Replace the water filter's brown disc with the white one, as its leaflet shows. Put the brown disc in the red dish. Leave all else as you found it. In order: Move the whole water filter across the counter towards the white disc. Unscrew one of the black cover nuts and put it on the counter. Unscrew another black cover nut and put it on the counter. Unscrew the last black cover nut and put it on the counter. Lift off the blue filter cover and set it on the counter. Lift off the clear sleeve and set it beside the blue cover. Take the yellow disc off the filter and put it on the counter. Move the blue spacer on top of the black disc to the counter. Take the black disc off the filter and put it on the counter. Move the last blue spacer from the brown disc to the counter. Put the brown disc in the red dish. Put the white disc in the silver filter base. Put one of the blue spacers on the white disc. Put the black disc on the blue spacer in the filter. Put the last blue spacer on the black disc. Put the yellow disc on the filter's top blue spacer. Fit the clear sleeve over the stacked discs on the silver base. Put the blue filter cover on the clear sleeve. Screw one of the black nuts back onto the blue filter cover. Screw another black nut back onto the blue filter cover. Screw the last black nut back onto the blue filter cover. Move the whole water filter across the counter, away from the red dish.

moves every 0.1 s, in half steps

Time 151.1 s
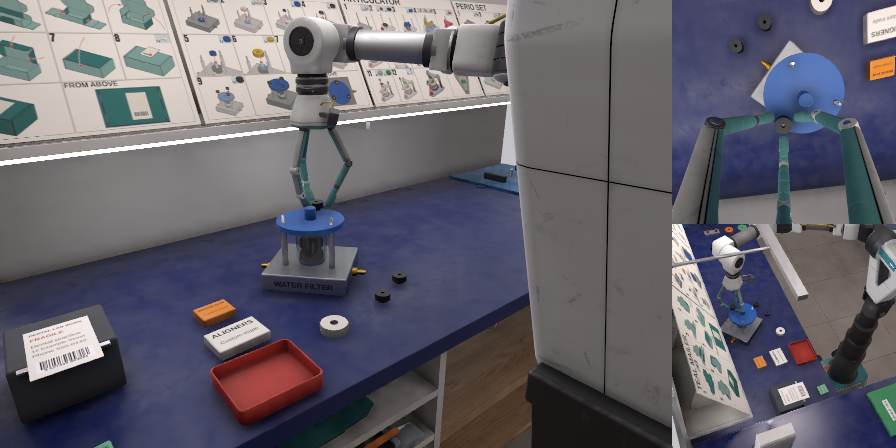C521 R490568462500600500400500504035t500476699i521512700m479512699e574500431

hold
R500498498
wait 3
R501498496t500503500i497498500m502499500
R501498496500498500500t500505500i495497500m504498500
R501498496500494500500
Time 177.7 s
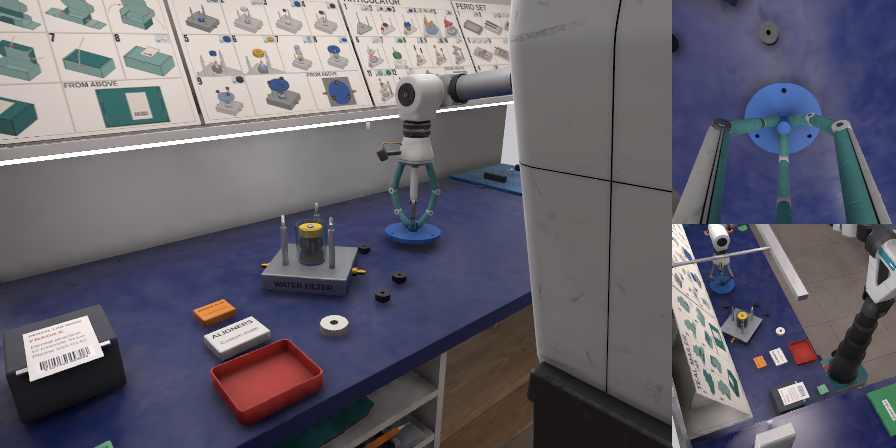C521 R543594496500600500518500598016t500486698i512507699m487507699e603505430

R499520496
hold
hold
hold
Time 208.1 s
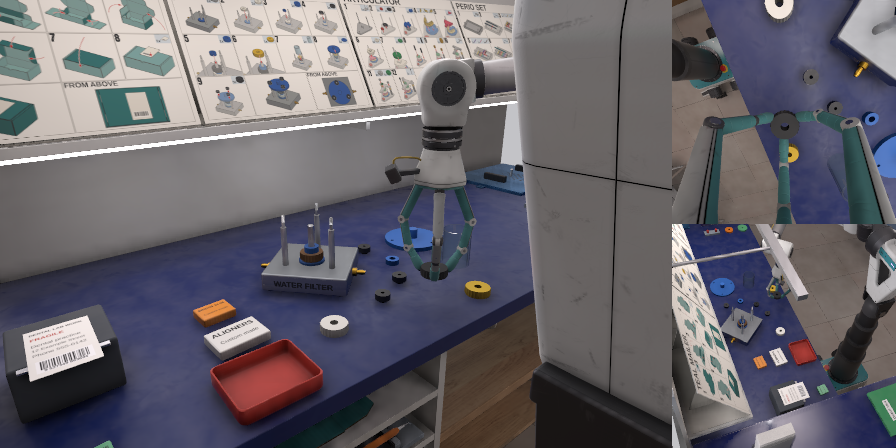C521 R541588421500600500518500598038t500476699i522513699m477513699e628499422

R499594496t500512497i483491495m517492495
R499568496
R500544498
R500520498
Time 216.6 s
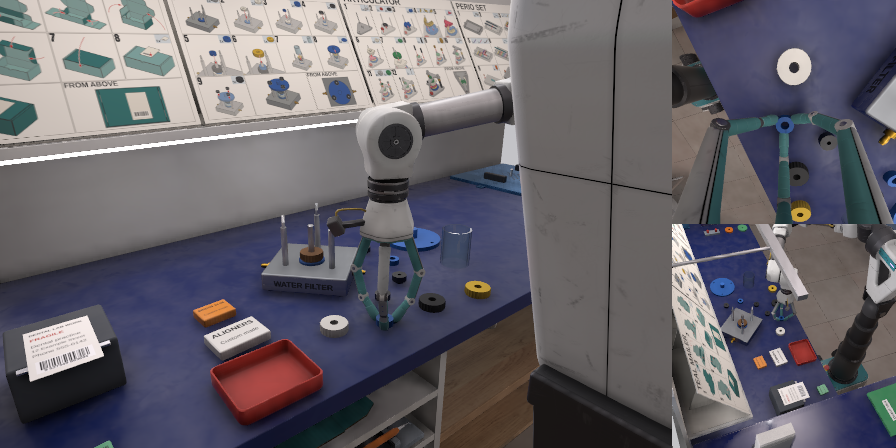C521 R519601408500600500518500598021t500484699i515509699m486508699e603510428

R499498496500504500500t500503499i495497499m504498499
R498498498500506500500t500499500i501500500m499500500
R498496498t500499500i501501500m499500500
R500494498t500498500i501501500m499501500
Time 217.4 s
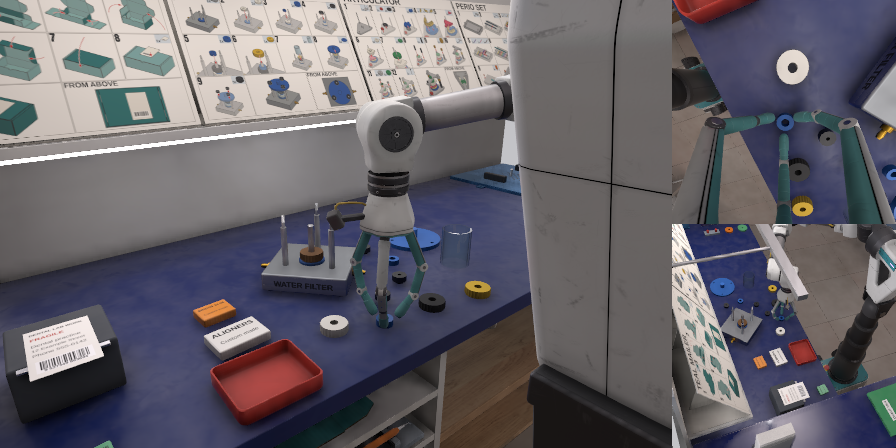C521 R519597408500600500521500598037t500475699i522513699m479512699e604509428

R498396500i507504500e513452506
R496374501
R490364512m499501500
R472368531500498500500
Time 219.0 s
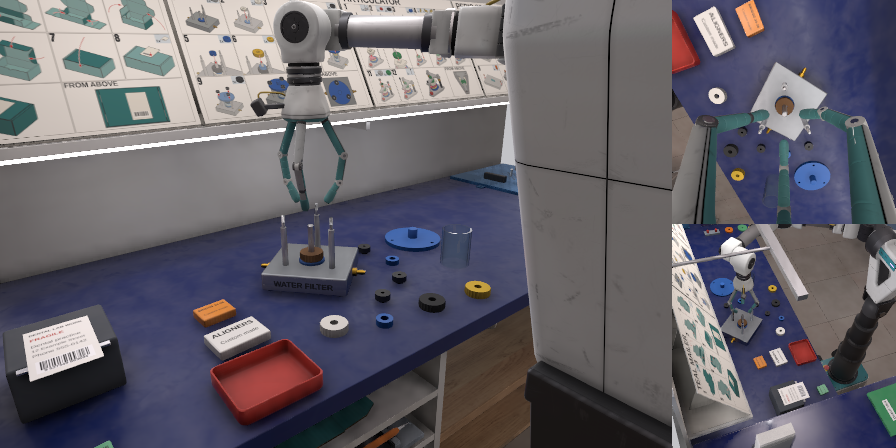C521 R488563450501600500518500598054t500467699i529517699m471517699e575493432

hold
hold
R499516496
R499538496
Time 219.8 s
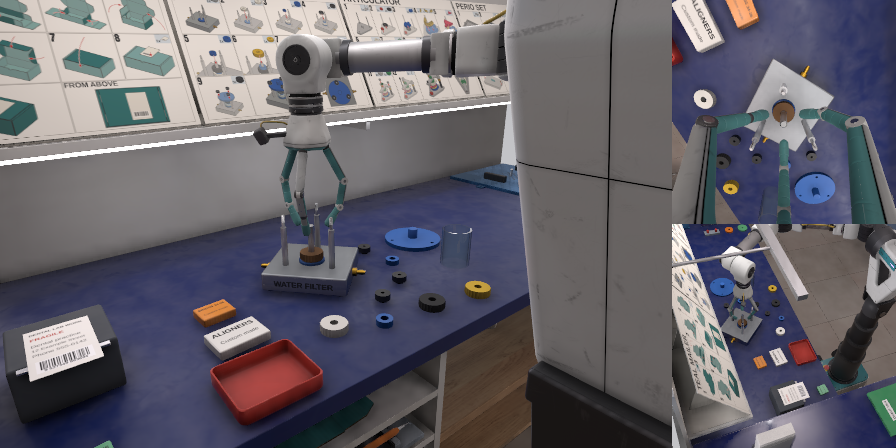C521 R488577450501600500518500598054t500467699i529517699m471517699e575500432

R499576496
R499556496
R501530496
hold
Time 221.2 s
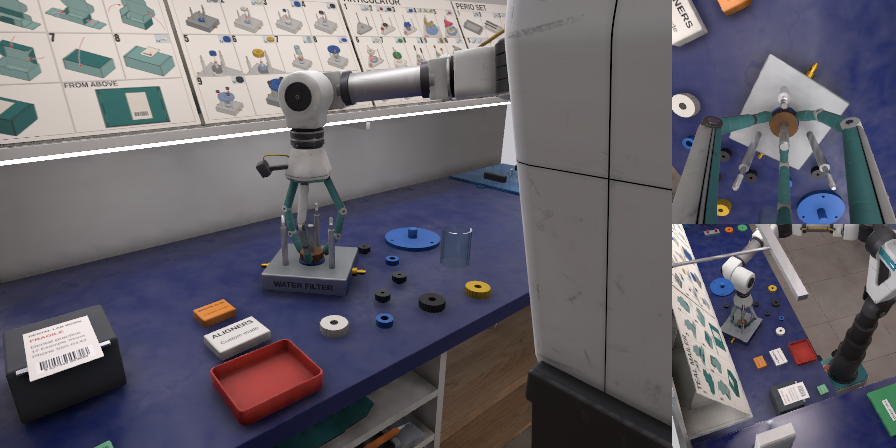C521 R488589450500600500518500598041t500473699i524514700m477513699e574505431

R498494498t500513496i482490494m517490494
R498476498m516491495
R498452498i484490495
R500416498t500511497
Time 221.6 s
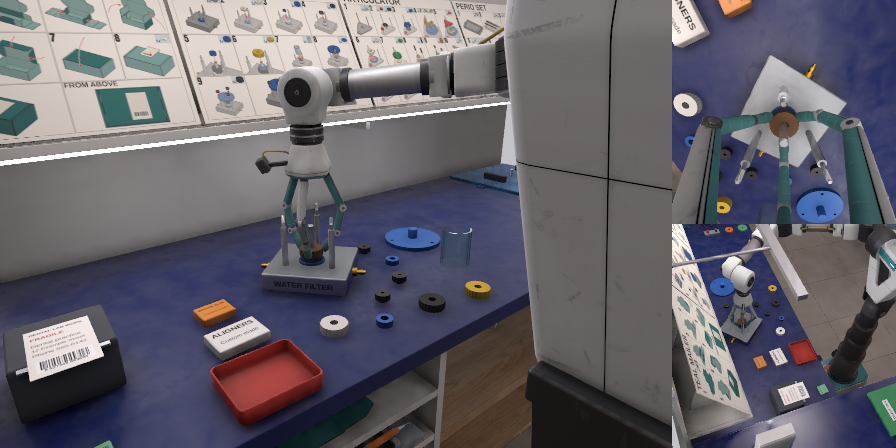C521 R488586450500600500518500598038t500475698i522514699m478513699e575504431

R501390496
R499372492500498500500
R497374481
R493398448498496500500
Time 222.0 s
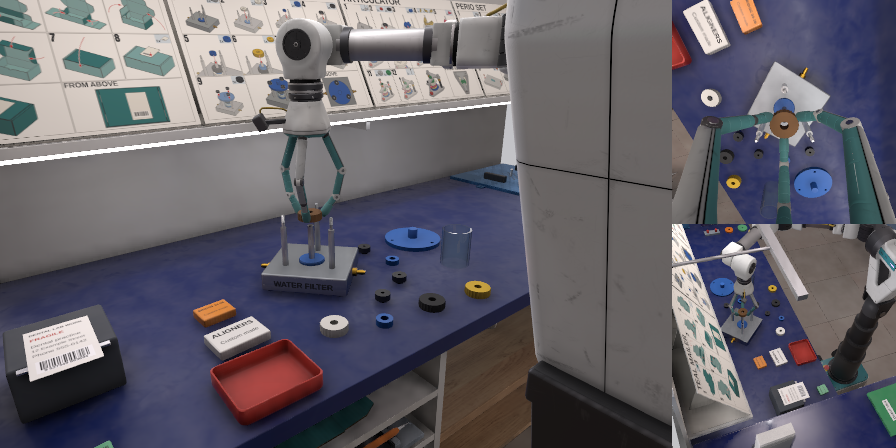C521 R487567449500600500518500598038t500475698i522513699m478513699e576495432

R490432413498494500500
R484466375500490500500
R478484354500488500500
R477496339500486498500
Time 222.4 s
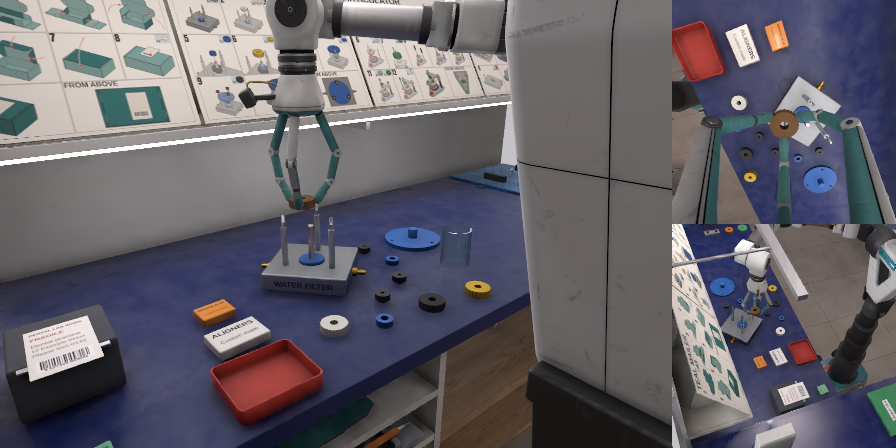C521 R485558431499600500513500599038t500475698i522513699m478513699e574492432

R478498335498486498500i484489494
R478498335498486498500e450498493
R478498335498486500500e441500489
R479502338500486500500
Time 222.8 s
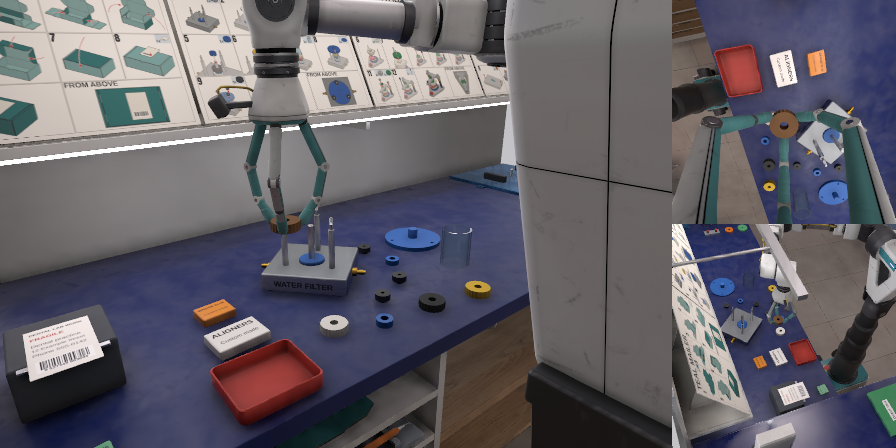C521 R481558403500600500505500600038t500474698i522513699m478513699e565492431

R479514339500488500500
R481542352498488500500
R483574371498486500500
R489608406498486500500
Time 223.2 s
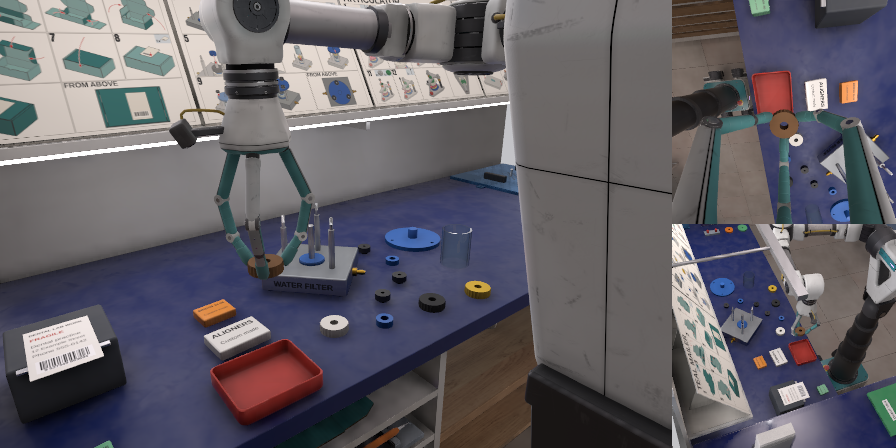C521 R478564377500600500497500600038t500474698i522513699m478513699e551496426

R492624442500486502500
R497612473500490502500
R500584490500492502500
R501548496
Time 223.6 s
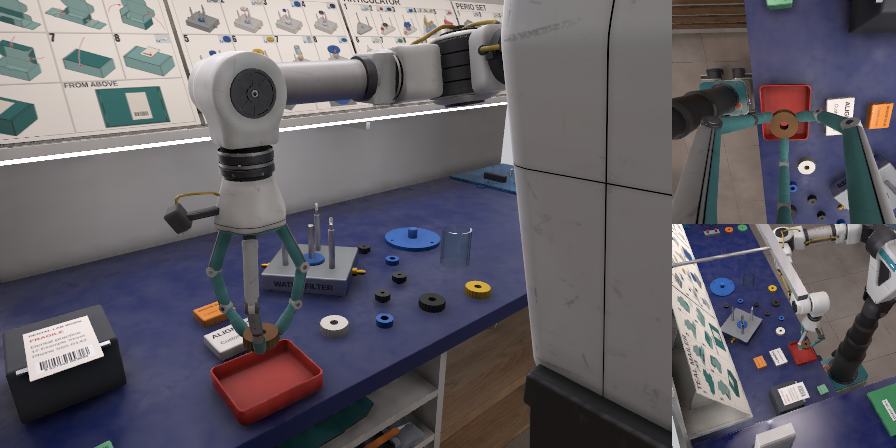C521 R477584370500600500490500599038t500474698i522513699m478513699e547507423

R500524498
hold
Ri485489495
hold
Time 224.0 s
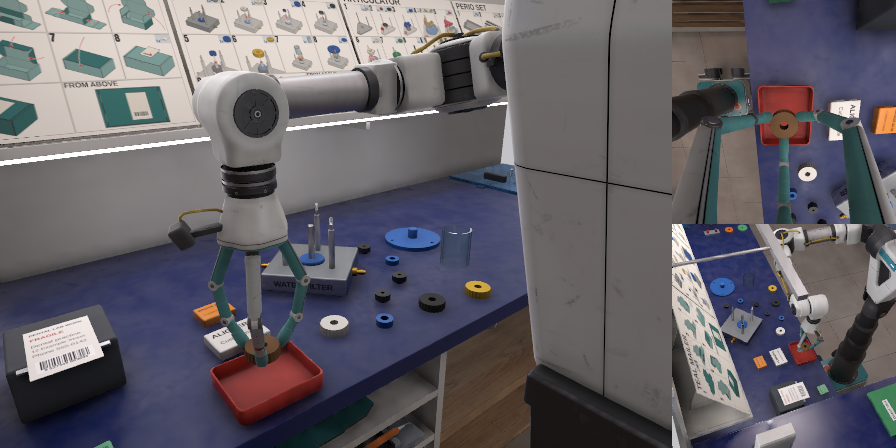C521 R477587370500600500489500599038t500474698i522513699m478513699e548508423

hold
R500514502
R501532506
R503552507
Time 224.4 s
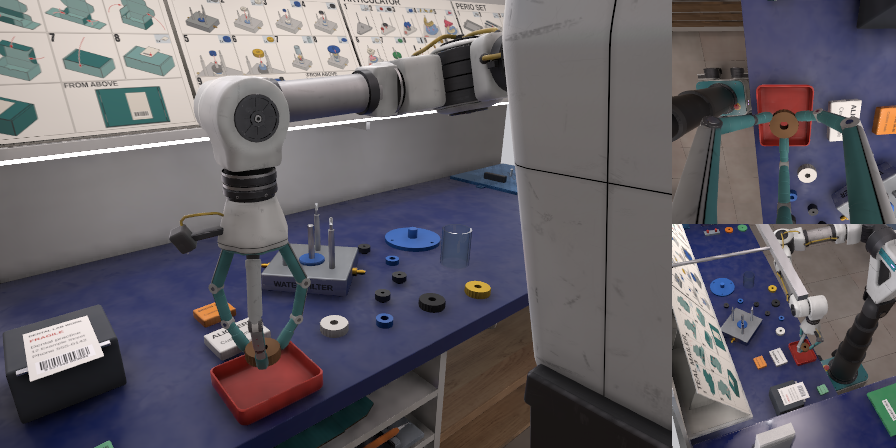C521 R477589371500600500489500599038t500474698i523513699m478513699e548509423

R502558502
R500550498
R499536496500500500500
R499518496
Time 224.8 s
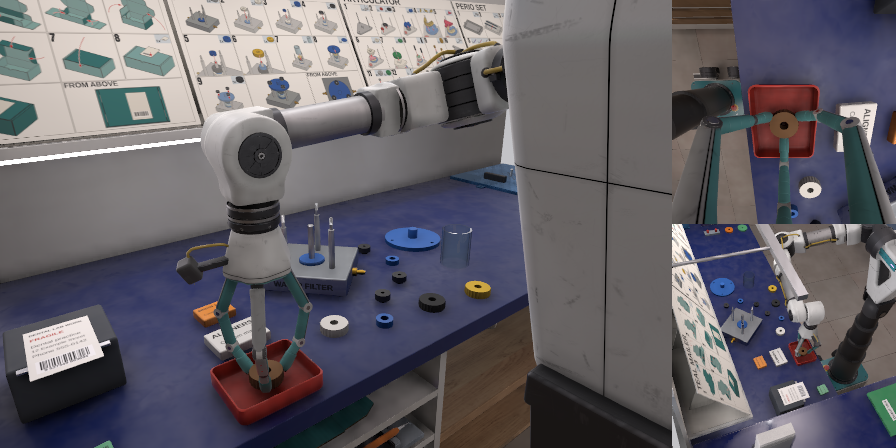C521 R477598372500600500489500599038t500474698i523513699m478513699e549514422

hold
hold
hold
R500498498500502500500t500509498i488492496m511494496
R500498498500506500500t500503499i496497499m504498499
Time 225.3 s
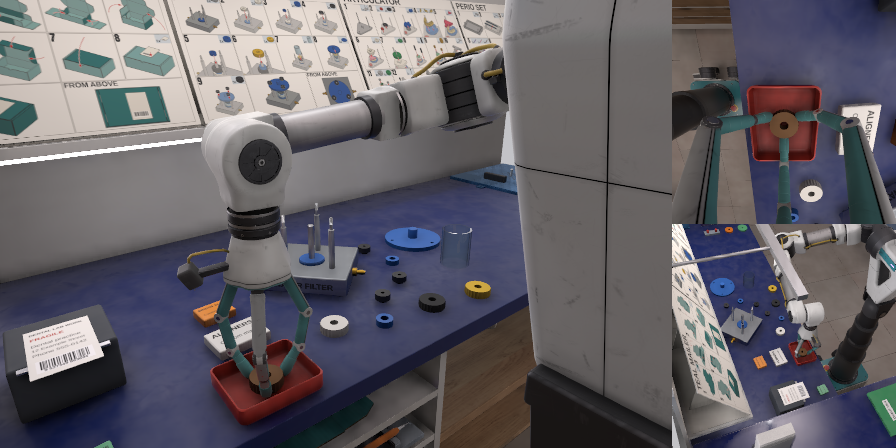C521 R477599371500600500489500599038t500474698i523513699m478513699e549515422

Rt500499500i501500500m499500500
R498498498500506500500t500499500i501501500m499500500
R498496498t500498500i501501500m498501500
R500490498t500498500i502501500m498501500
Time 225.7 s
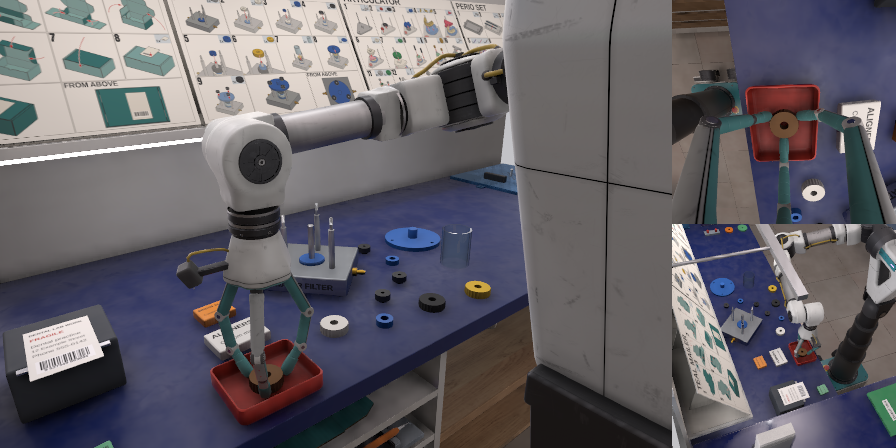C521 R477599372500600500493500600043t500472698i525514699m477514699e549515422

R502476500t500496500i503501500m497502500
R507458507i503502500m496502500
R523442531500504500500
R542436559500508500500t500499501i502501500m498501501
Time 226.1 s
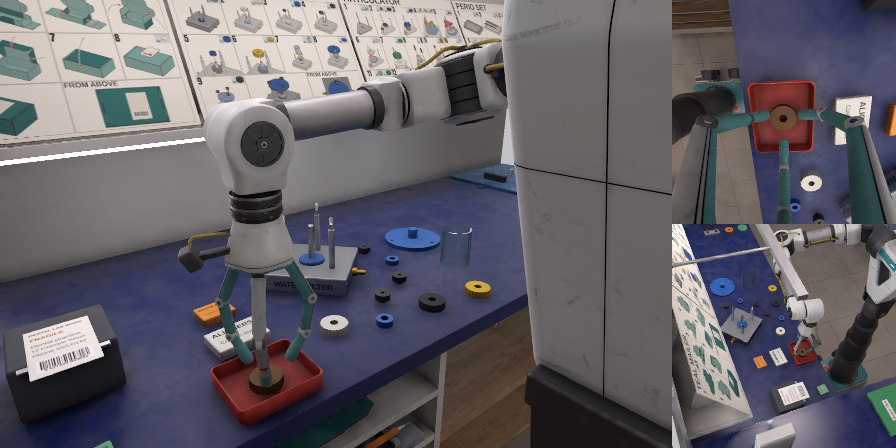C521 R478593373500600500493500600051t500468698i528516699m473516699e551512424

R564450591500516500500t500499501i501501500m499501501
R577470610500522498500t500499501
R581490615500526498500
R576502608500526498500
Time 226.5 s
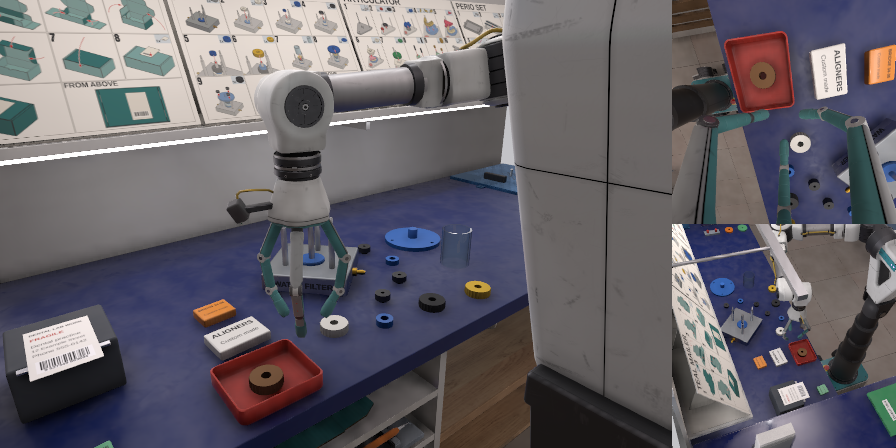C521 R490587391500600500505500600053t500467700i529516699m472517700e570507430

R558512582500524498500
R538518556502520500500
R518516526502514500500
R506510509
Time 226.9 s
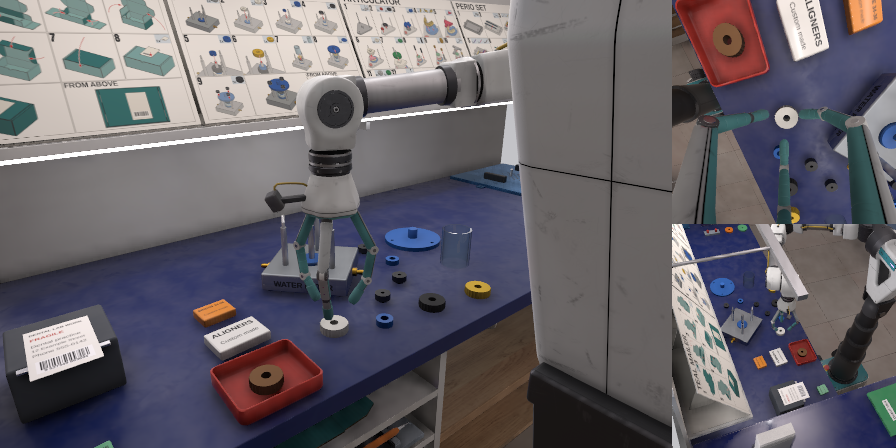C521 R499590403499600500517500599053t500467700i529516699m472517700e582507431

hold
hold
hold
R500518500
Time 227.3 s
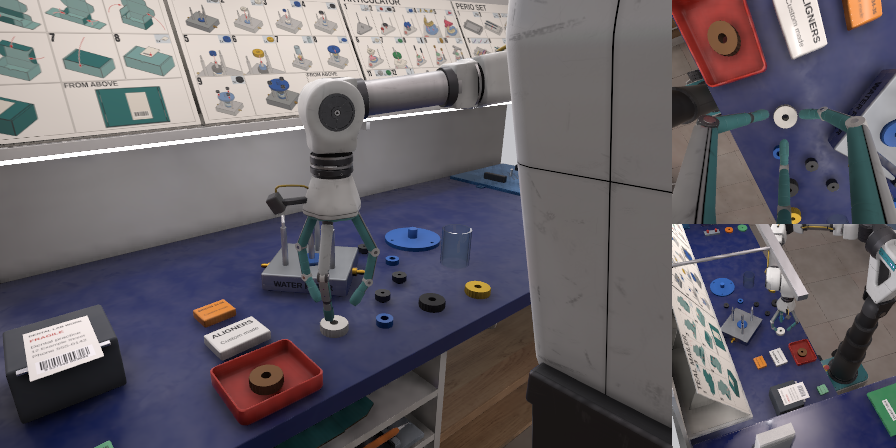C521 R499591403500600500518500598053t500467700i529516699m472517700e582507431

R499538504
R500552502
R500548500
R500532498
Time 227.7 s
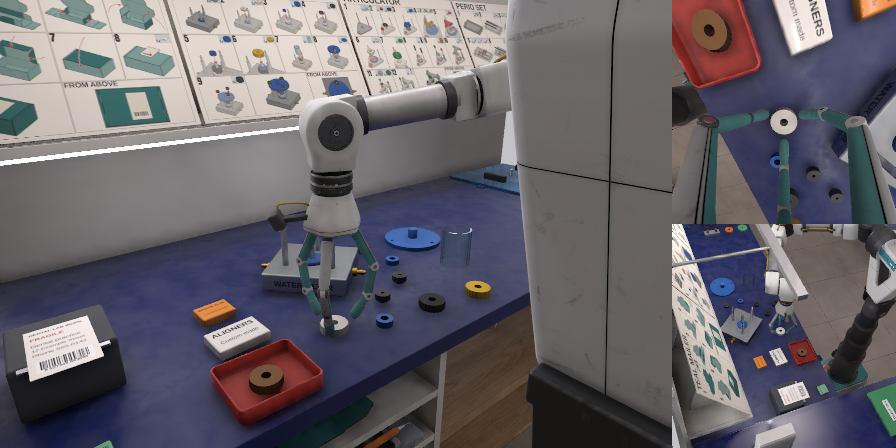C521 R499598404500600500518500598053t500467700i529516699m472517700e582510430

R500514498500500500500
hold
hold
Rt500503500i498499500m503498500
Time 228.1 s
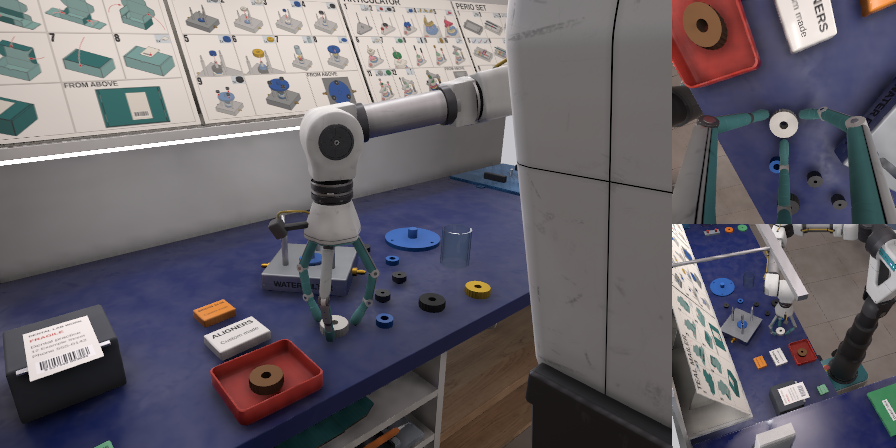C521 R499600404500600500518500598053t500467700i529516699m472517700e582511430

Rt500505500i496498500m505497500
Rt500505500
Rt500505500i496498500m504497500
Ri496498500
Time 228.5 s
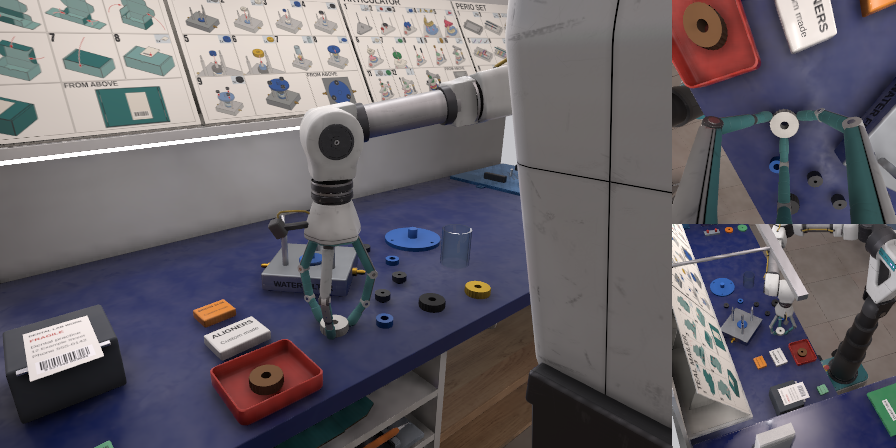C521 R499600404500600500518500598042t500473700i524514699m477513700e582511430

Rt500504499i496498499m505497499
Rt500508497i490494497m511494496
Rt500513496i484490495m518490494
R498496498t500513496i483490495
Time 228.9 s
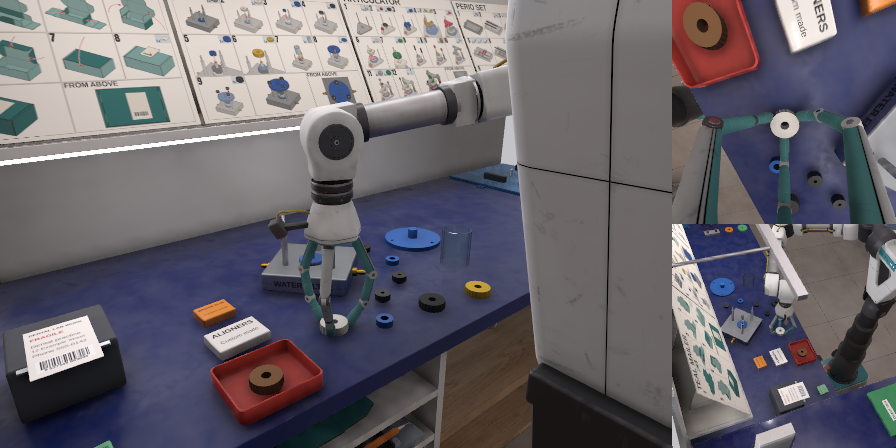C521 R499600404500600500518500598038t500475699i523513699m479513699e582511430

R498476498m516490495
R498452498t500512497
R499414496m516489495
R500388498
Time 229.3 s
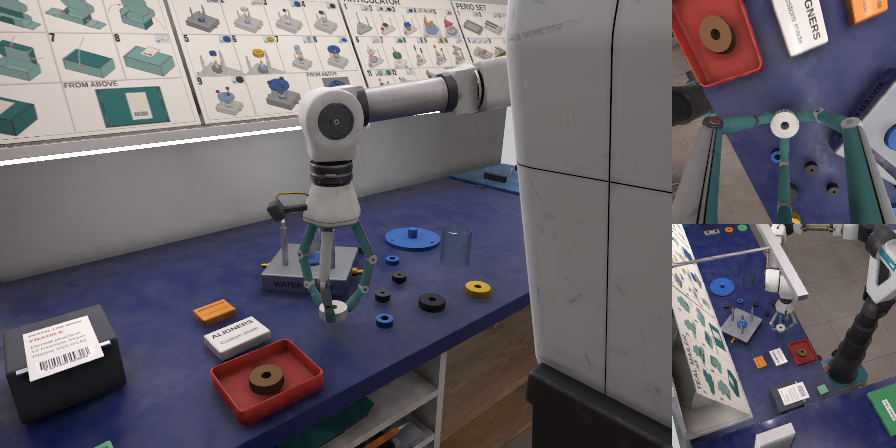C521 R499591404500600500518500598038t500476698i523513699m479513699e583508431

R499362504
R495354515e504430509
R488360545e503432507
R479378580e501440504
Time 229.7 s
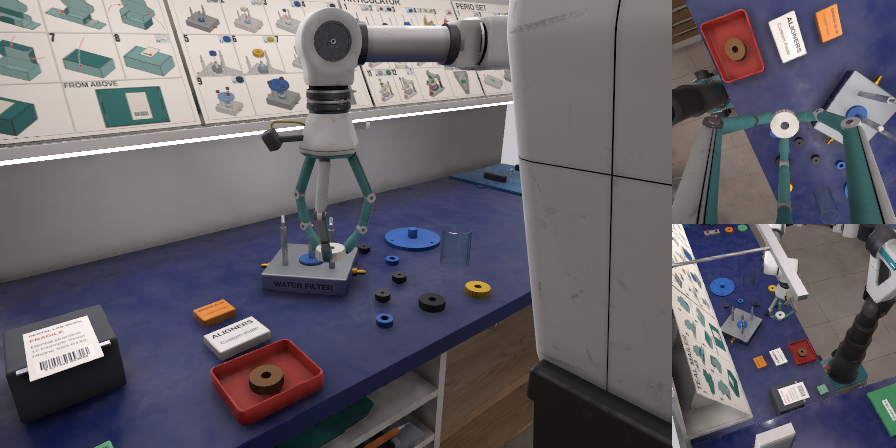C521 R498567409499600500518500598037t500476698i523513699m479513699e583497432

R471414615e495456503
R466448638
R462478650
R462494650
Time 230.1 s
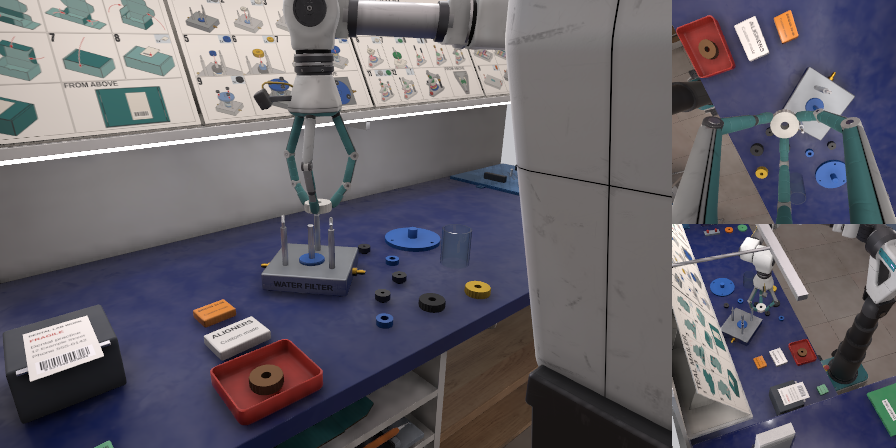C521 R492558433500600499518501598037t500476698i523513699m479513699e581491433

R468522628
R476546597
R486564554
R494562523
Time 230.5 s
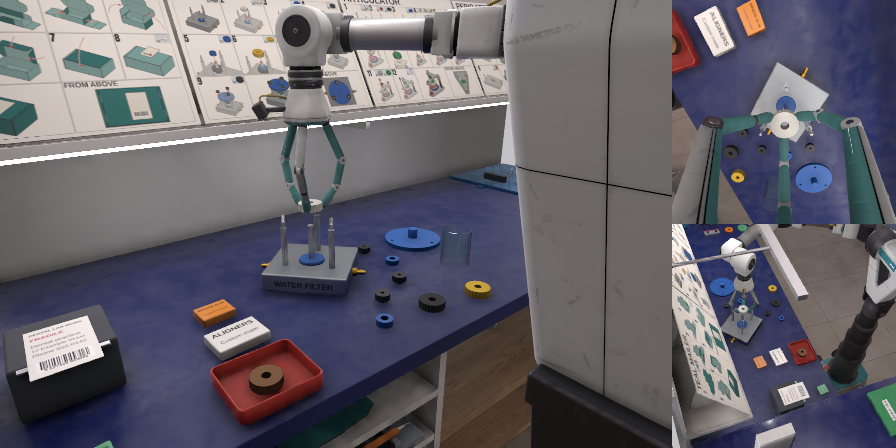C521 R488566449500600499518501598037t500476698i523513699m479513699e576493432

R497546504
hold
Ri483491494
R501500496
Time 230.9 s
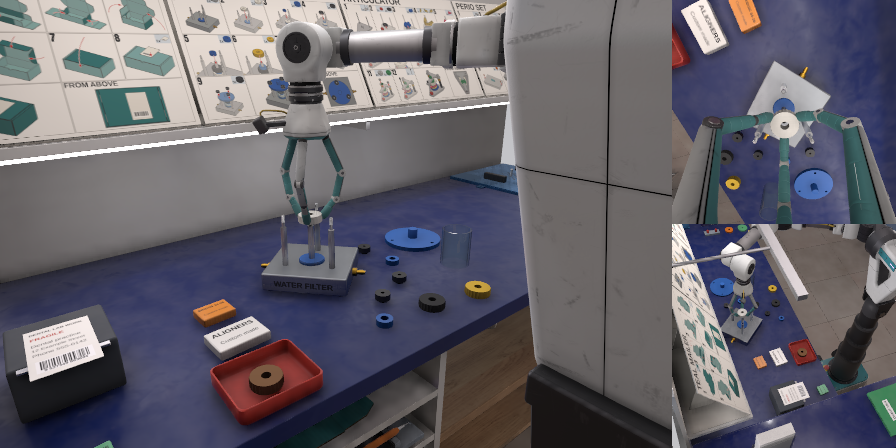C521 R488570450500600500518500598037t500476698i523513699m479513699e575496432

hold
hold
hold
R499506496
R499520494
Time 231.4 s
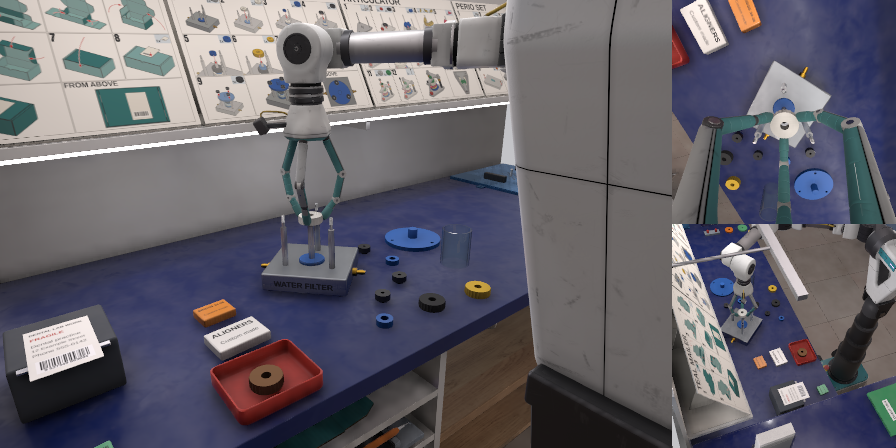C521 R488571450500600500518500598037t500475698i522513699m478512699e576496432

R501538494
R501554496
R500568498
R499576496
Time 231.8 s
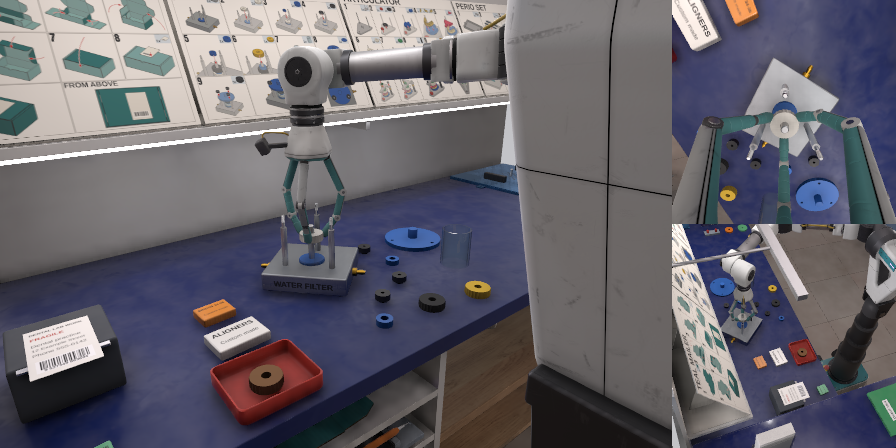C521 R488581449500600500518500598037t500475698i522513699m478512699e575500432

R498564498
R499546496
R501522496
R501508496
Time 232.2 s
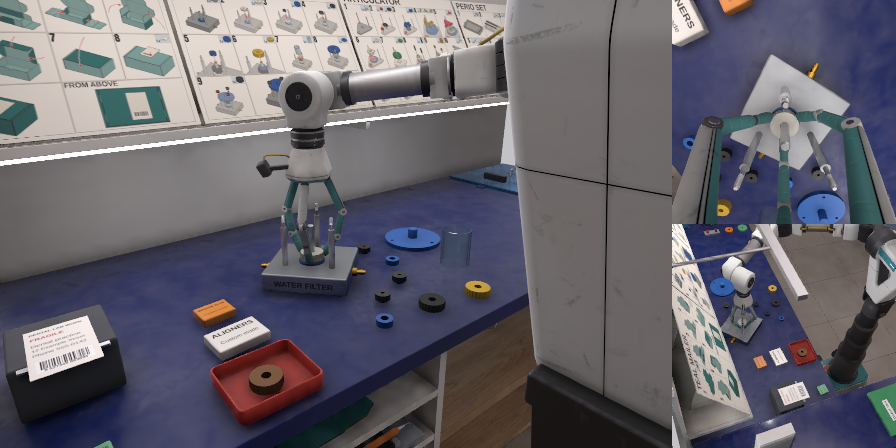C521 R488589449500600500518500598037t500475698i522513698m478512699e575504431

hold
hold
R498498498500502500500t500506499i492495498m509495498
R498498498500506500500t500501500i500500501m501500500
Rt500499500i501501500m499501500
